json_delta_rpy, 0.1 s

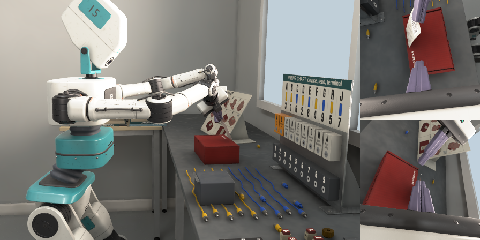R 598 192 190, 28 76 -58, 81 15 57, 0. L 596 308 161, 11 -41 -90, -99 -15 -5, 0. Base. Camera 456 -1409 444, -2 99 -16, 100 3 1

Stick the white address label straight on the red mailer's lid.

{"right": {"position": {"x": -4.4, "y": -0.4, "z": -3.5}, "rotation": {"roll": 0.0, "pitch": 0.0, "yaw": -0.2}}}
